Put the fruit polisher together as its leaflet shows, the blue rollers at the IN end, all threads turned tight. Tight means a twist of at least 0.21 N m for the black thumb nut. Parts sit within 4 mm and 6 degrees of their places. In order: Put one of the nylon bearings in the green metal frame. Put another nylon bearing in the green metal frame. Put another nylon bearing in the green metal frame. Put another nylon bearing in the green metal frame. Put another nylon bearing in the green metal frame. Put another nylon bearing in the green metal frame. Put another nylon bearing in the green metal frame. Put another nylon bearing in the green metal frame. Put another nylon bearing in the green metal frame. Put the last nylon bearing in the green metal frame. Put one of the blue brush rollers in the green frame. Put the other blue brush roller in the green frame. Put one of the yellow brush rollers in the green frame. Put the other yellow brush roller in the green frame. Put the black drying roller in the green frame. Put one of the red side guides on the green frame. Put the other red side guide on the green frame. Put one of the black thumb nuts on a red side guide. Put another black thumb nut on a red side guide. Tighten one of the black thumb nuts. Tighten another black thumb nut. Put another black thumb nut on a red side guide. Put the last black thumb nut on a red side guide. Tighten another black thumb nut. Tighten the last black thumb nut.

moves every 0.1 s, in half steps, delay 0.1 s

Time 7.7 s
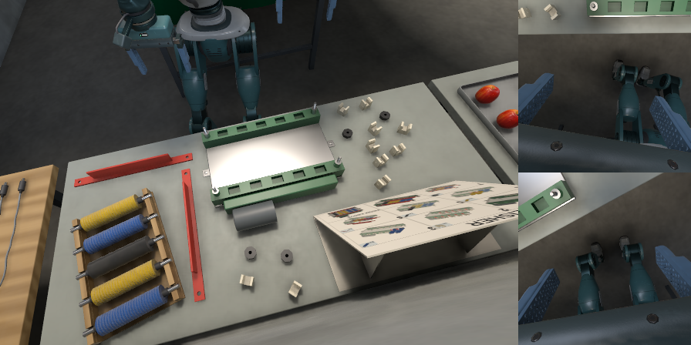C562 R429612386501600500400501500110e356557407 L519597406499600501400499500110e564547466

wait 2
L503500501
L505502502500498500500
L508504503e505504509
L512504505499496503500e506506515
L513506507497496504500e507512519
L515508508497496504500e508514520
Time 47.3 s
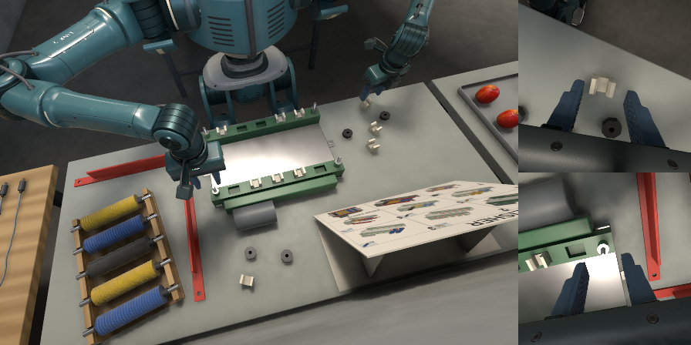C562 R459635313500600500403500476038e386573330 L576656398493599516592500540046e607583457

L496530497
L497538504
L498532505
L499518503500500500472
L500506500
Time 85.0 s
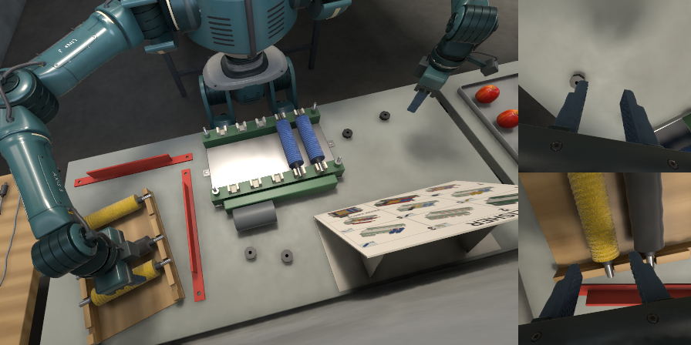C562 R421645266500600500454500589054e384579331 L593636368500600500441500420038e612581442

R444534470
R439550468500502500500
R455558478
R479558490
R494546496
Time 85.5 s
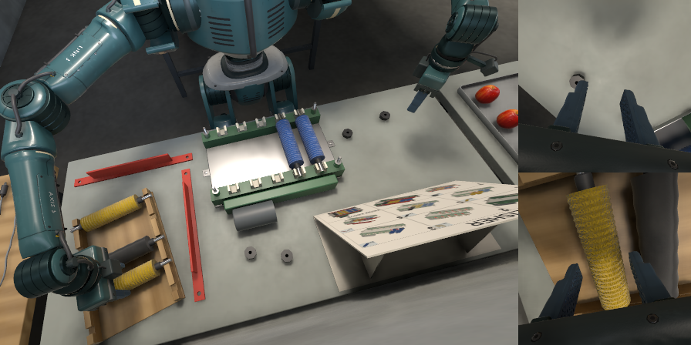C562 R408656259500600500455500589054e386584330 L593636368500600500441500420038e612581442

R500530500500500500477
R501514502
R500504500
hold
R500496500
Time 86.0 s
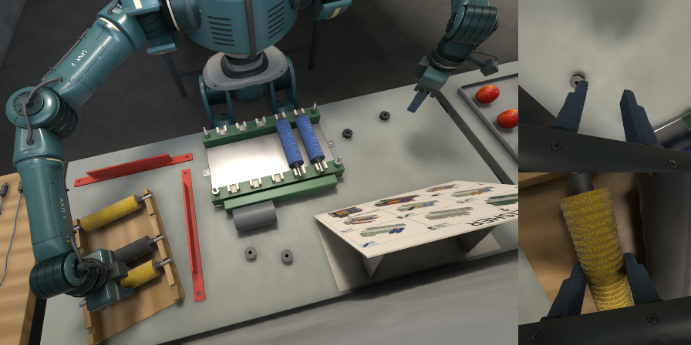C562 R408662259500600500455500589042e388588329 L593636368500600500441500420038e612581442

R502480499
R506454504500496500500
R523420519500490500500
R545398540500482500500
R570402563500470500500
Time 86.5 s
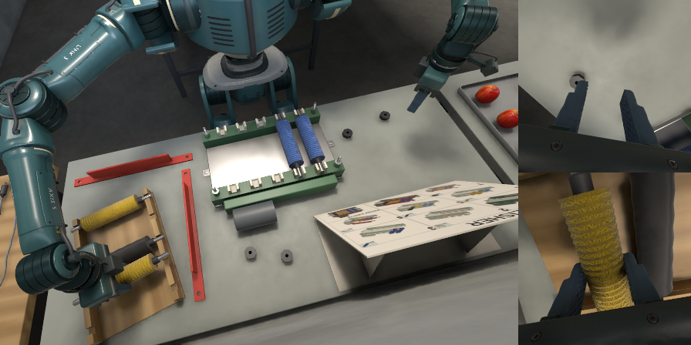C562 R411650262500600500450500587042e385583330 L593636368500600500441500420038e612581442

R589424582500462500500e471460522
R599458593500458500500e484472513
R601484596502456499500
R604496597502456499500
R606498596502456499500
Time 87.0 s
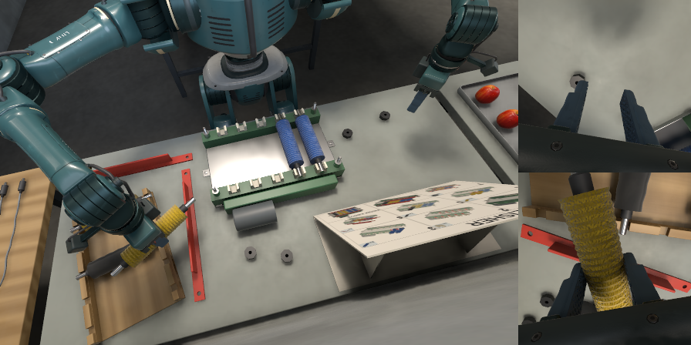C562 R435637285500600499423500564042e379575335 L593636368500600500441500420038e612581442

R606498596502456499500
R604498597502456499500e543490474
R604498597501454497500
R604498597501454497500
R606498596502456499500
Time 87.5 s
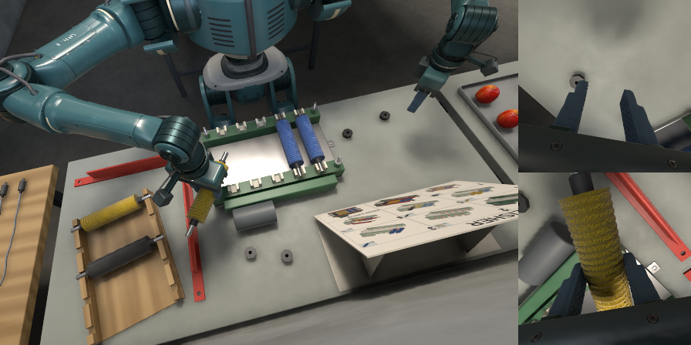C562 R462637311500600499404500527042e387573329 L593636368500600500441500420038e612582442

R605500595500456500500
R603504596500456500500
R599508593502458499500e608496474
R584510581502464499500
R566510563499472498500
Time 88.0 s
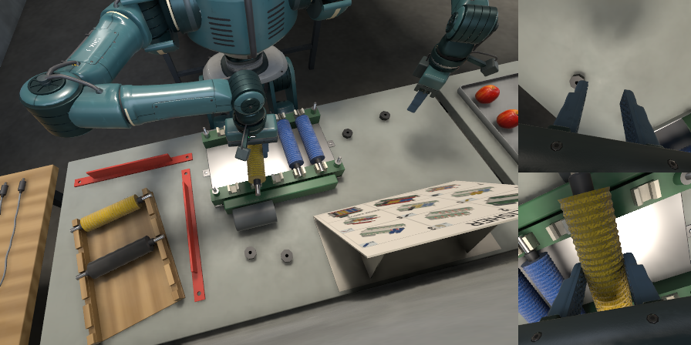C562 R489639336500600500401500488042e413573320 L593636368500600500441500420038e612582442

R542508539499482498500
R521504519
R506500504502498499500
hold
hold
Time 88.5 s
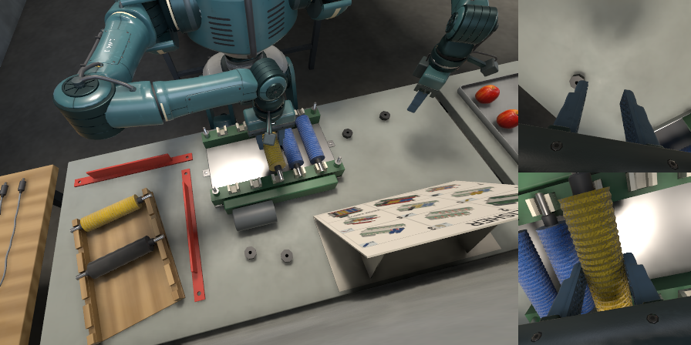C562 R497640343501600500403501476042e426574319 L593636368500600500441500420038e612582442

hold
R495508521
R491522539
R493540535
R497552517
R498556505
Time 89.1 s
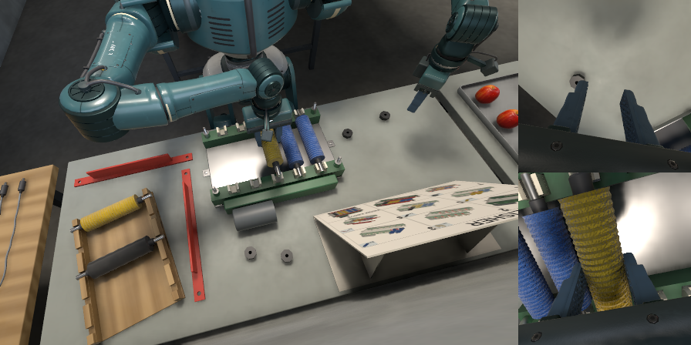C562 R495645349501600500403501477042e427577319 L593636368500600500441500420038e612582442

R498550501
R500532500
R500514500
R500502500
hold
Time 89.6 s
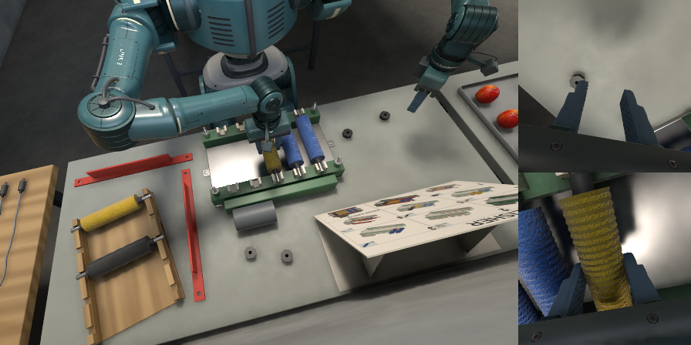C562 R495656349501600500403501477042e428583319 L593636368500600500441500420038e612582442

hold
R500504500498500501510
R500504500498500501508
R500502500500500500500
hold
R500488500
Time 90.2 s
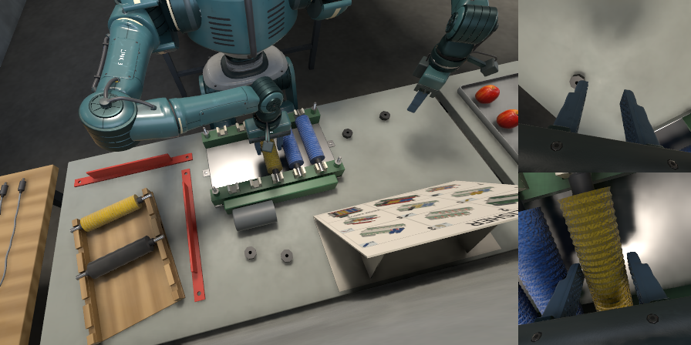C562 R495656349500600500403500476050e428583319 L593636368500600500441500420038e612582442

R500468500
R492446497500502500504
R480432492500508500500
R454440481500518500500
R421470469500530500500
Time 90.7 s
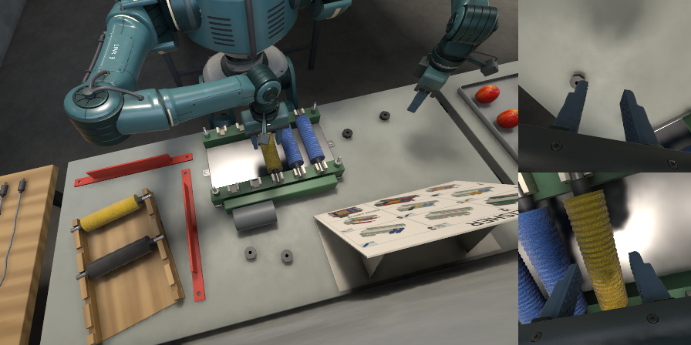C562 R493646349501600500402501479054e425577319 L593636368500600500441500420038e612582442

R396494459500540500500e378488520
R379502452501548502500
R371504449501550502500
R369506450501552502500
R371504449500552500500
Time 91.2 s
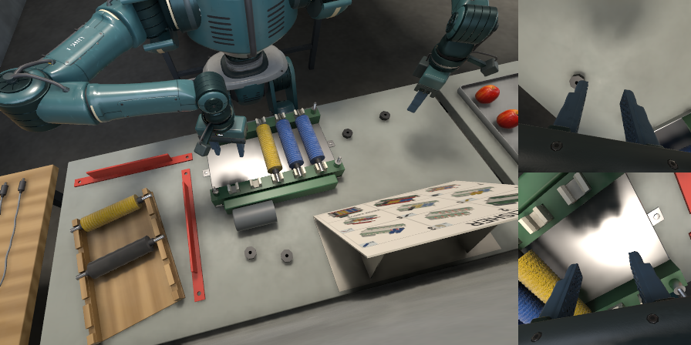C562 R466643337501600500401501516054e392575327 L593636368500600500441500420038e612581442

R371504449501552502500
R370506448499550503500
R370506448499550503500
R368504449501552502500
R370504448501552502500
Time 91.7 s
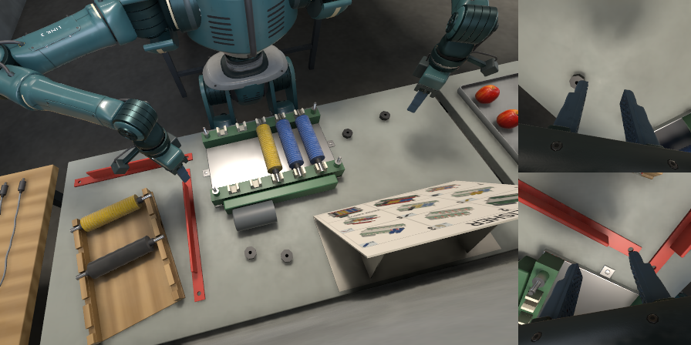C562 R431644323501600500420501560054e362578352 L593636368500600500441500420038e612581442

R377506453499548503500
R393504458499542503500
R418502468498532501500
R451502478500520500500
R477502490501510502500
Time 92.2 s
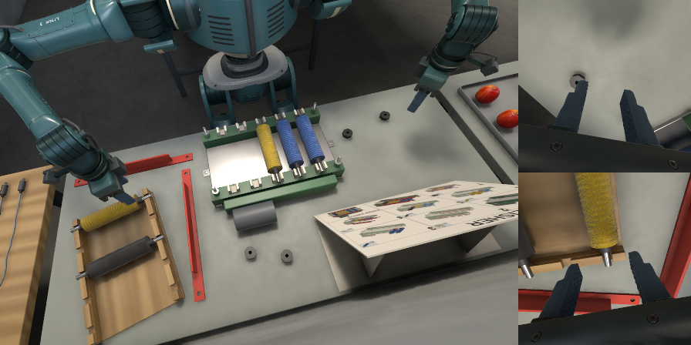C562 R401645311500600500450500587054e353580368 L593636368500600500441500420038e612581442

R493500495
R499500498498500501500
hold
hold
R482506491
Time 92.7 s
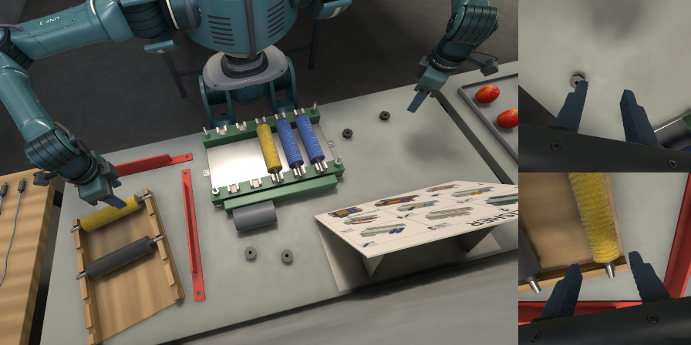C562 R398645310500600500454500589054e353580369 L593636368500600500441500420038e612581442

R461518482
R443536473
R439552468
R457560477
R482558491
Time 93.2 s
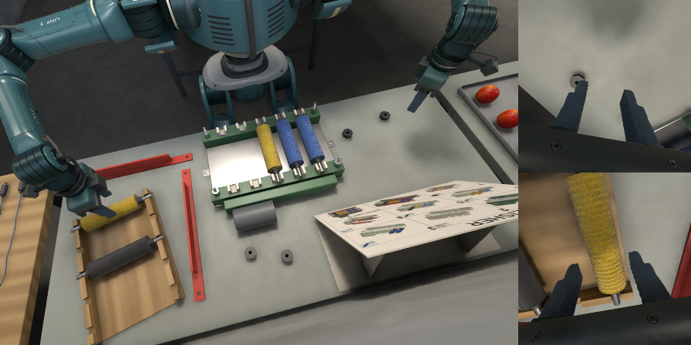C562 R388652304500600500454500589054e353581369 L593636368500600500441500420038e612581442

R497542499
R500526500500502500477
R500512500
R500504500500500500500
hold
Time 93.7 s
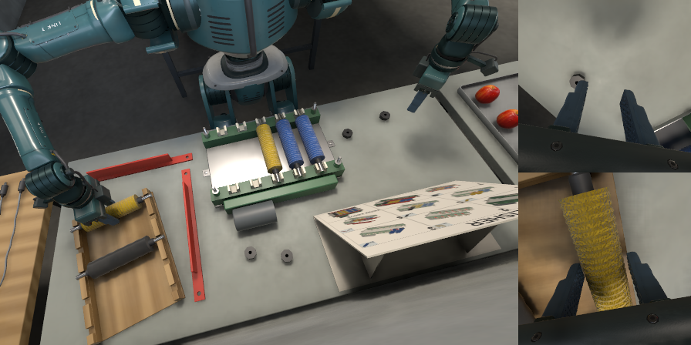C562 R385662303500600500455500589046e354582367 L593636368500600500441500420038e612581442

hold
hold
R500496500
R503478501
R509454500500496500500
R531422509500488500500
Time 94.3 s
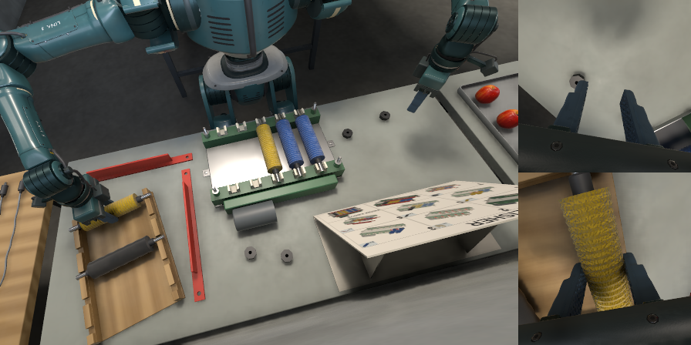C562 R386659303500600500455500589042e353582367 L593636368500600500441500420038e612581442

R557398520500478500500
R588392531500466500500
R613406541500456500500e511482474 Le500502500
R627438547500450500500e522478455
R633468549500446500500e531480437
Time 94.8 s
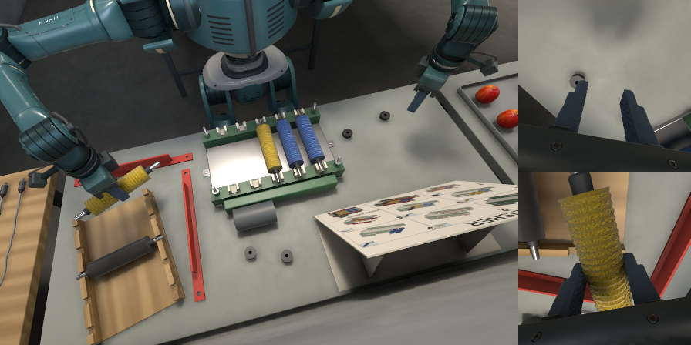C562 R407635311500600499431500572042e354579367 L593636368500600500441500420038e612581442

R633490549502446499500e542480424
R633498549501448497500e557480414
R634498551501448497500e571476410
R634500551502446499500
R633500549502446499500
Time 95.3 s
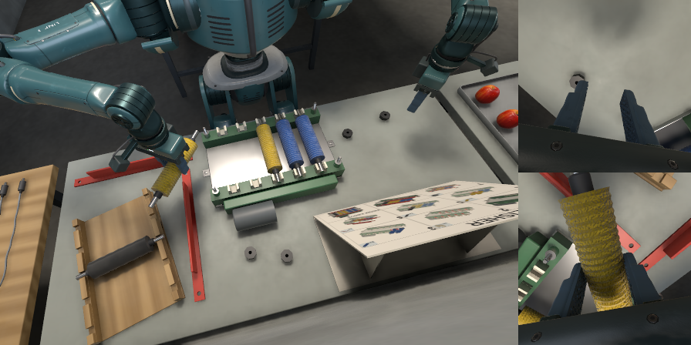C562 R441633324500600499405500531042e366573346 L593636368500600500441500420038e612581442

R636504550501448497500
R630516548499450498500e631492422
R622528545499452498500e629502436
R598530537501460497500e609510458
R569526525502472499500
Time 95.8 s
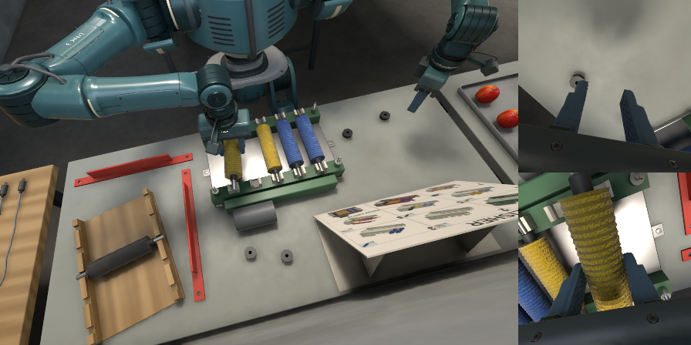C562 R475637337500600499401500485042e398571324 L594636368500600500441500420038e612582442

R538514512500486500500
R513504504
R503500501
hold
hold
